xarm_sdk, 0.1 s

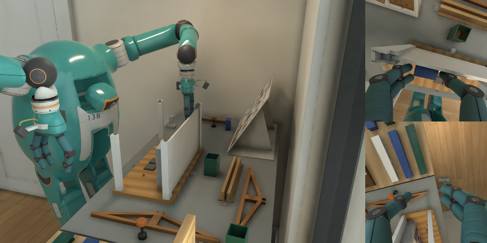R 319 -350 208, 0 0 -100, -100 -1 0, 57, tips 0 -37 145, 12 37 146, -12 37 146. L 387 218 177, 2 -1 -100, 41 -91 1, 52, tips 0 36 146, 12 -35 147, -12 -32 147. Base. Camera 944 -795 584, -47 81 -35, 87 49 -1
right.set_servo_cartesian([318.7, -350.1, 207.8, -179.8, 0.1, -89.7])
right.set_gripper_position(384)
right.move_thumb(0.0, -37.2, 145.0)
right.move_index(11.5, 36.8, 146.1)
right.move_middle(-11.5, 36.8, 146.1)
left.set_servo_cartesian([387.2, 218.0, 177.3, 179.1, -1.1, 24.1])
left.set_gripper_position(353)
left.move_thumb(0.0, 35.7, 145.9)
left.move_index(11.5, -35.5, 147.3)
left.move_middle(-11.5, -32.1, 146.6)
base.move(0.0, 0.0, 0.0)

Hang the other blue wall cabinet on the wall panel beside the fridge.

right.set_servo_cartesian([318.7, -350.1, 207.8, -179.9, 0.0, -89.7])
right.set_gripper_position(386)
right.move_thumb(0.0, -36.7, 145.0)
right.move_index(11.5, 36.4, 146.1)
right.move_middle(-11.5, 36.4, 146.1)
left.set_servo_cartesian([387.1, 218.1, 177.4, 179.1, -1.1, 24.1])
left.set_gripper_position(384)
left.move_thumb(0.0, 37.8, 145.8)
left.move_index(11.5, -36.5, 147.3)
left.move_middle(-11.5, -35.6, 146.8)
